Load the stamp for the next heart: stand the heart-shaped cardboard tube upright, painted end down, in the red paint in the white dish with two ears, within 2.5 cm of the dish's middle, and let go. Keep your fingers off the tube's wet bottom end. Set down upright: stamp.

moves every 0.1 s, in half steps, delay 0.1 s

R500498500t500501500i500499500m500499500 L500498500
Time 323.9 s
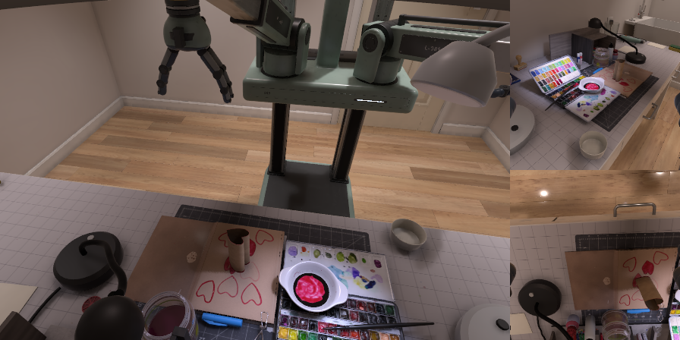C540 R468565393500600500598500482126t500425646i512573647m488573647e478515414 L630562366411515457456496590126t500575645i512426647m488426647e670556413

R500500497497504500500t500512500i500488500m500488500
R503502493497510500500
R507508485492520499500t500511499i500490499m500490499
R511512475488532496500t500507499i500490499m500490499
R514516468482540496500t500506500i500489500m500489500
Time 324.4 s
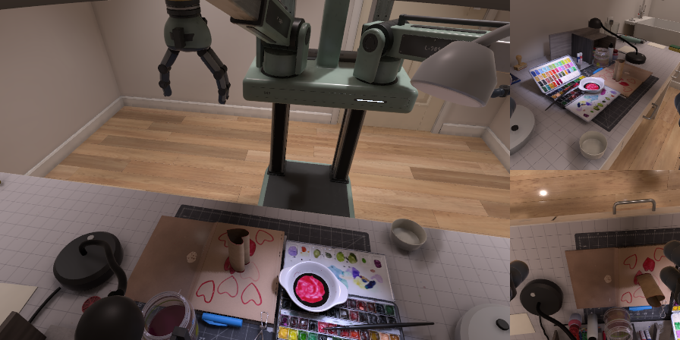C540 R469566391500600496597499474103t500439645i512559647m488559647e479516414 L630562366411515457456496590126t500575645i512426647m488426647e670556413

R516518464481546494500t500506500i500489500m500489500
R516518464481548491500t500506500i500495500m500495500
R517518466480548489500t500507500i500496500m500496500
R517518466481548487500t500499500i500497500m500497500
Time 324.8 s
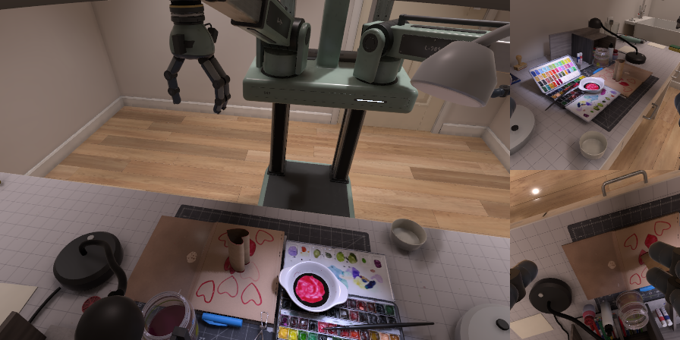C540 R471569386502599488588493454087t500446646i512550647m488550647e480519414 L630562366411515457456496590126t500575645i512426647m488426647e670556413

R517520466482548486500t500508501i500489500m500489500
R516520464484548484500t500503500i500499500m500499500
R516520464484548484500t500506500i500497500m500497500
R516518464483546483500t500500499i500504500m500504500
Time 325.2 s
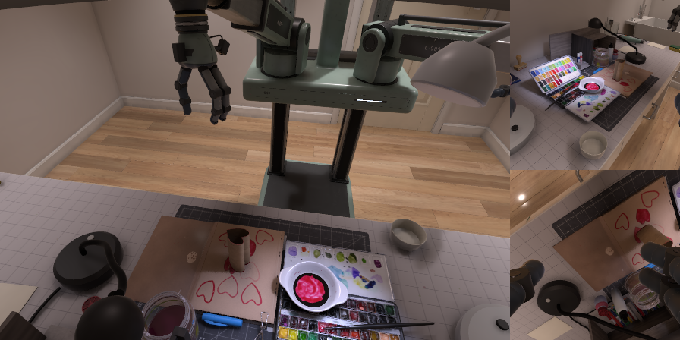C540 R474572380504597478573482434076t500451646i512544647m488544647e481522415 L630562366411515457456496590126t500575645i512426647m488426647e670556413

R515518465484546482500i500503500m500503500
R516518467485546479500
R516520467487546478500
R516520467488546476500
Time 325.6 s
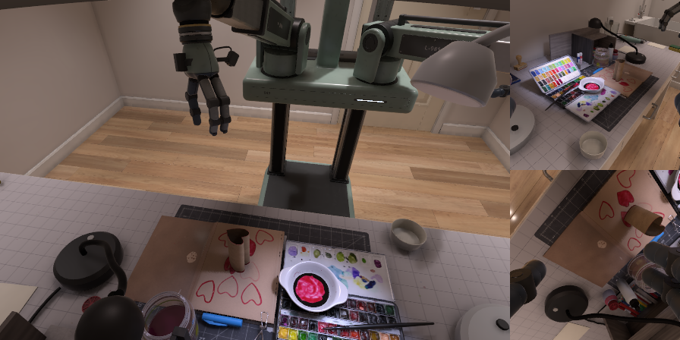C540 R477575375507595469552470420079t500451645i512547647m488547647e482526415 L630562366411515457456496590126t500575645i512426647m488426647e670556413

R516520467488546476500
R514520468490546475500
R514520468489546474500
R514520468490544473500
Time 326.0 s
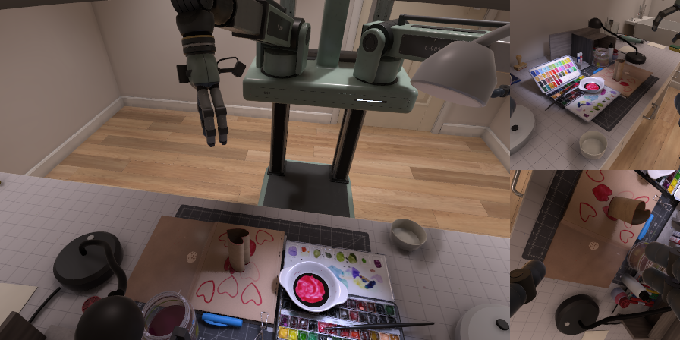C540 R479579369511591460523458412080t500451645i512547647m488547647e482531415 L630562366411515457456496590126t500575645i512426647m488426647e670556413

R514520468490544473500
R514520468492544471500
R514520468492544471500
R514520468494542470500
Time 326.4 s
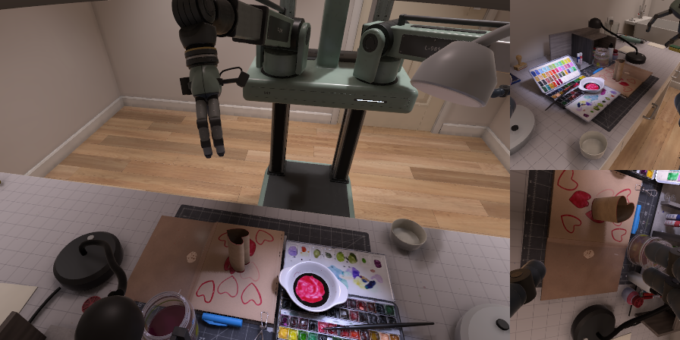C540 R481581364513588454499453412080t500451645i512547647m488547647e483535414 L630562366411515457456496590126t500575645i512426647m488426647e670556413

R512520469494542470500
R514520471494542467500
R514520471494542467500
R514522471494542467500
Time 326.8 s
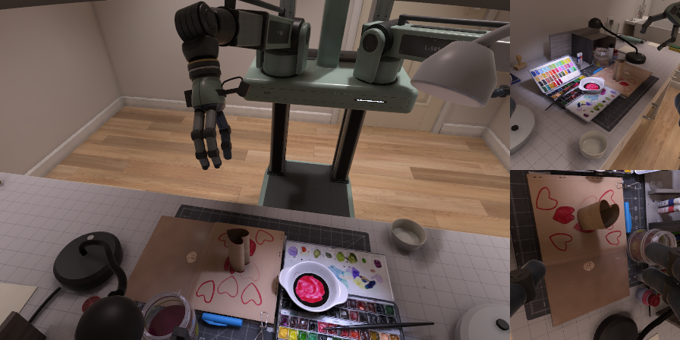C540 R484585359516583447468454418080t500451645i512547647m488547647e483540413 L630562366411515457456496590126t500575645i512426647m488426647e670556413

R514522471496540466500
R512522472496540466500
R512524472497540465500
R512524472497540465500
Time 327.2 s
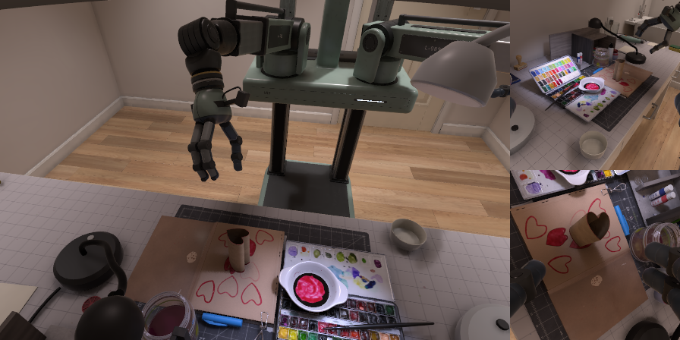C540 R486589354519579441443460428080t500451645i512547647m488547647e484545412 L630562366411515457456496590126t500575645i512426647m488426647e670556413

R512524472497540465500
R510524473499538464500
R511524475499538464500
R510526476499538464500
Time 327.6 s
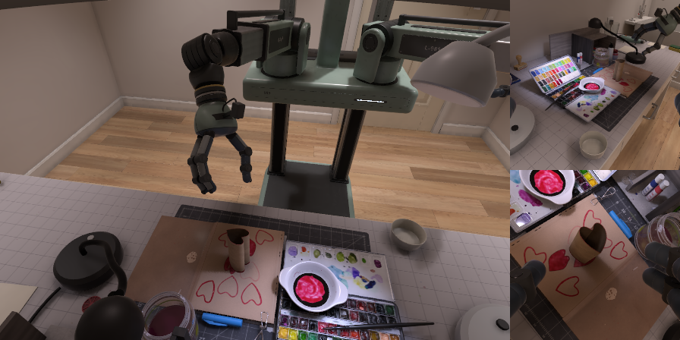C540 R488592350520575437425471441080t500451645i512547647m488547647e485550411 L630562366411515457456496590126t500575645i512426647m488426647e670556413

R510528476499538464500
R509528479501536463500
R509530481501536463500
R507526485501530467500
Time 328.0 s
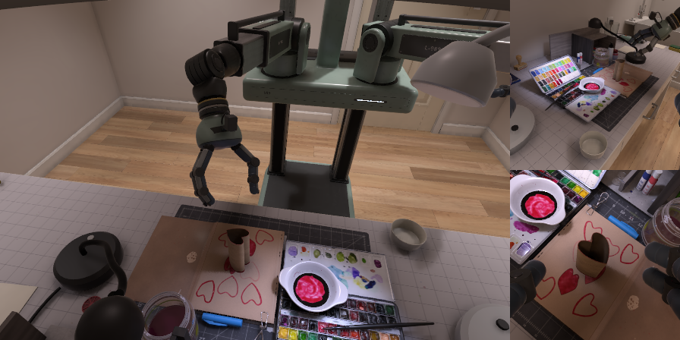C540 R489596346521571433410487458080t500451645i512547647m488547647e485556410 L630562366411515457456496590126t500575645i512426647m488426647e670556413

R503520490500524476500
R501512494501516484500
hold
hold
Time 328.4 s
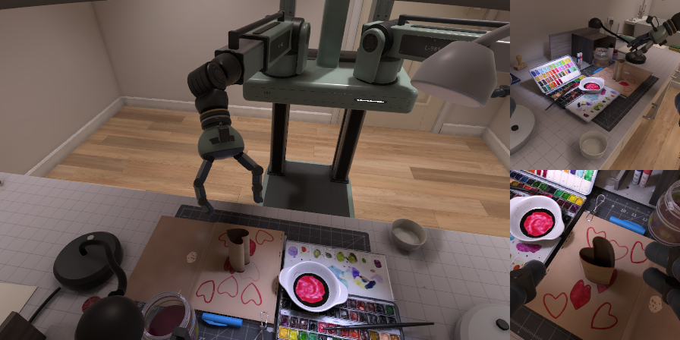C540 R490600344522568430405499470080t500451645i512547647m488547647e486559410 L630562366411515457456496590126t500575645i512426647m488426647e670556413

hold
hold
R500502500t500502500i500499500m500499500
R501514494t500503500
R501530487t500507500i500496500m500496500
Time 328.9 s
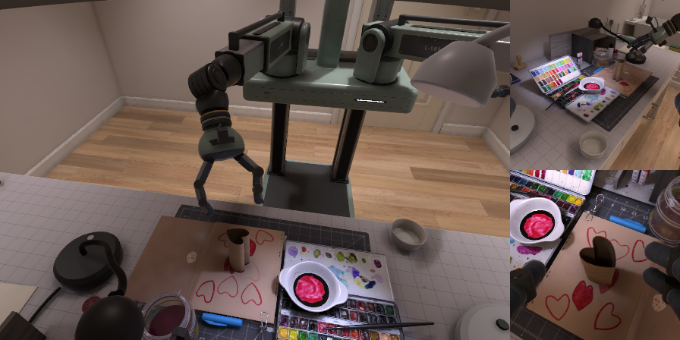C540 R490600344522568430404500470078t500452645i512547647m488547647e486560410 L630562366411515457456496590126t500575645i512426647m488426647e670556413

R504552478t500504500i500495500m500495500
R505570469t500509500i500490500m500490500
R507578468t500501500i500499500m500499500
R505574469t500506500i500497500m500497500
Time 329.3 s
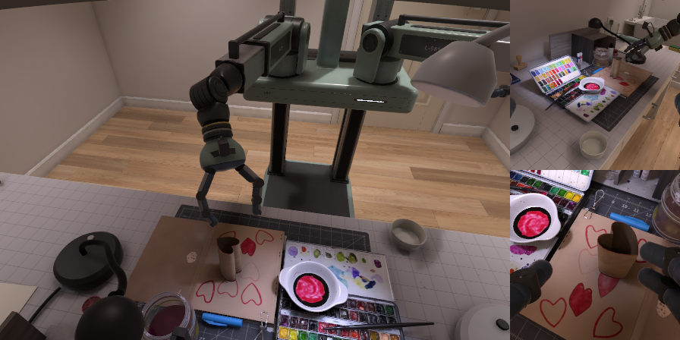C540 R491608341522568430404500470064t500459645i512540647m488540647e486568406 L630562366411515457456496590126t500575645i512426647m488426647e670556413

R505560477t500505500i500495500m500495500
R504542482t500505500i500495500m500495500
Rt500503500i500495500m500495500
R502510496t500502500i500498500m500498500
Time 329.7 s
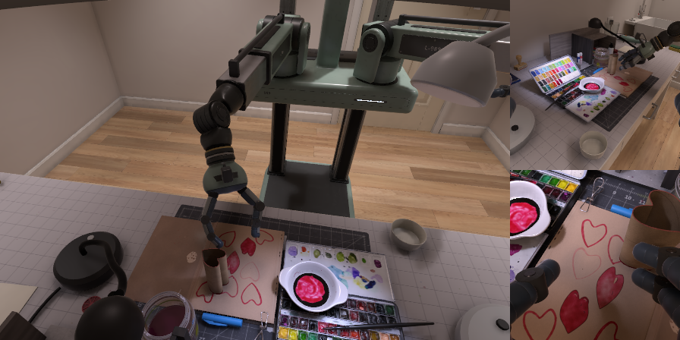C540 R492618337522568430404500470055t500464645i512536647m488536647e487574403 L630562366411515457456496590126t500575645i512426647m488426647e670555413

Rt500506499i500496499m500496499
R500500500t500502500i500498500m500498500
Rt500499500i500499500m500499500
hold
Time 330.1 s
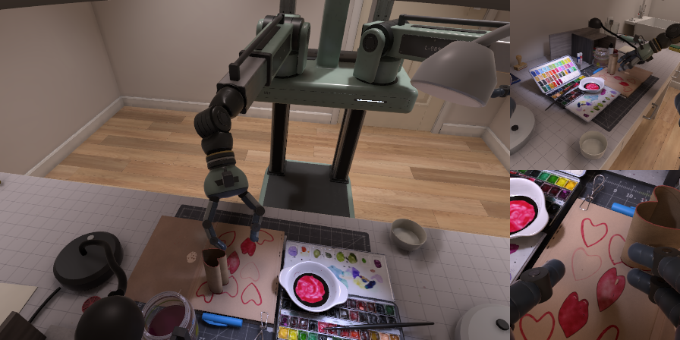C540 R492618337522568430404500470052t500465645i512534646m488534646e487575403 L630562366411515457456496590126t500575645i512426647m488426647e670556413

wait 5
R494492509
R487488516498502501500t500494500i500506500m500506500
R474480526t500490500i500510500m500510500
R460476526497502500500
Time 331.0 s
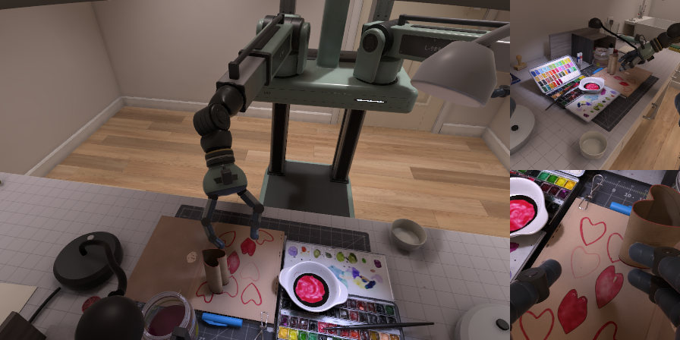C540 R490617339521568430404500471061t500460645i512538647m488538647e486574405 L630562366411515457456496590126t500575645i512426647m488426647e670556413

R447476515497502500500
R443480499497504500500
R449488477
R461498459497504500500
